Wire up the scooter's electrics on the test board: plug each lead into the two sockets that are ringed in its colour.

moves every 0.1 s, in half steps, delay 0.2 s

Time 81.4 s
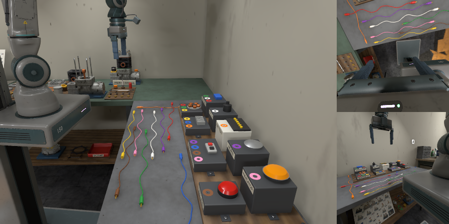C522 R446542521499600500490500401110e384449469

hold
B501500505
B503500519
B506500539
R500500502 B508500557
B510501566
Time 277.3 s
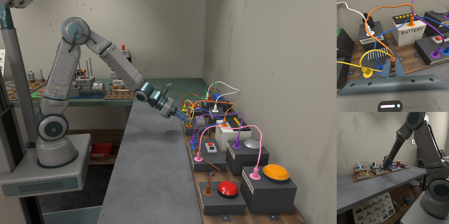C522 R525607486584553485483500401011e415513484

hold
hold
hold
R498500500500500502500
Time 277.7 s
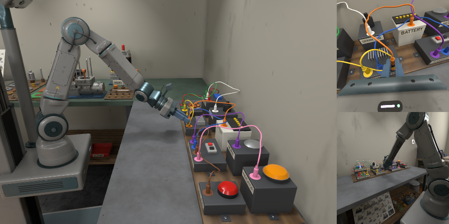C522 R524607486584553486483500401011e414512484

R498502502501500504500e495500509
R500506502501500504500e499502510
R500510500
R500514498
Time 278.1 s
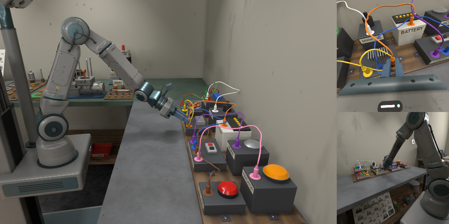C522 R523607487583554486483500401011e414512485

R500518500
R500522500
R500522502
R500526500
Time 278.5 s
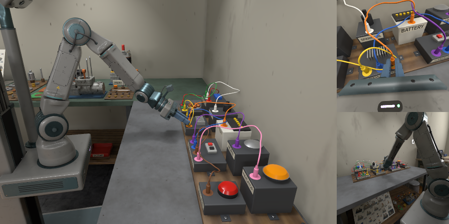C522 R524609486583554485483500402011e416513486

R500526502
R500526502
R500524502
R500512502
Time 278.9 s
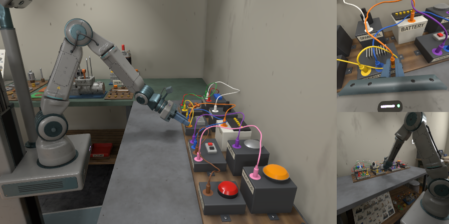C522 R524610486584553485483500402011e417514486

R500500502
R498498502
hold
R498496500
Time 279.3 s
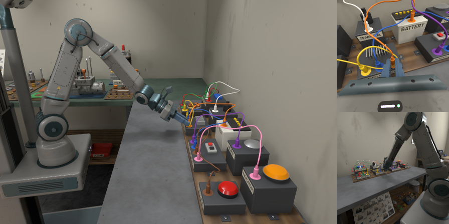C522 R524610486583554485483500402011e416513485

hold
hold
R498496502500500500510
hold
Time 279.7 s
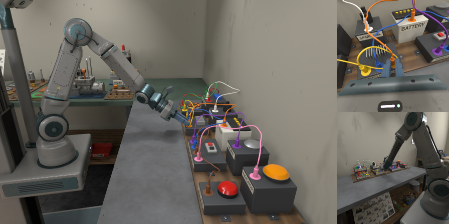C522 R524610486582555486483500401011e416513485

R498498500
hold
R494496501
R479486503
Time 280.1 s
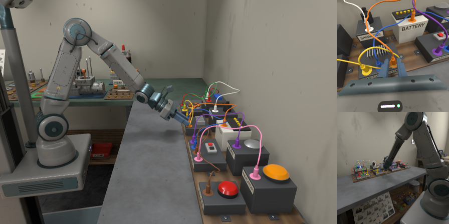C522 R524610487582555486483500401020e415513485

R455470508
R430456511500498502500
R410440512501498506500
R396432506502496512500
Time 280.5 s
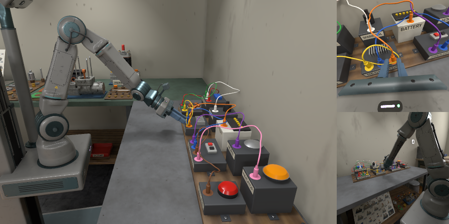C522 R515605488582555486483500401021e406509482

R392428493502494516500
R392426479502492518500
R397426470503492521539e382510373
R400430464503492523500e397526365
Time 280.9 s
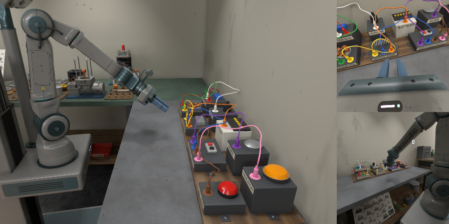C522 R494590487577563490487500401021e381505462

R414442466503492523500
R439458474502494518500
R466474485500496512500
R485488494
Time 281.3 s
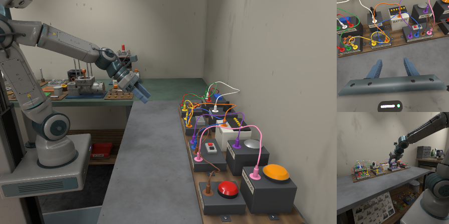C522 R477578481568573495493500400060e365511439

hold
hold
hold
hold
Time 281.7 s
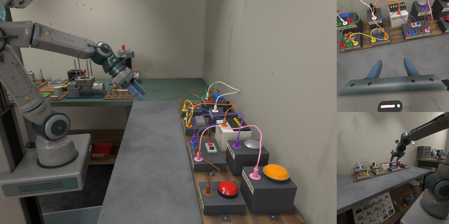C522 R475576480567575495493500400060e364512436

hold
hold
hold
hold
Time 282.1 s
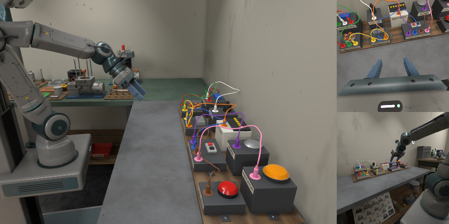C522 R475576480567574495493500400060e364512436

hold
hold
hold
hold
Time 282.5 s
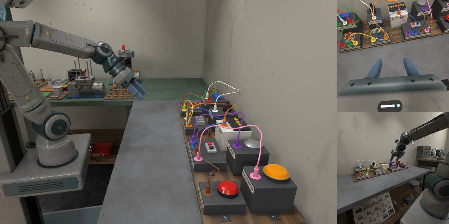C522 R475576480567574495493500400060e364512436

done
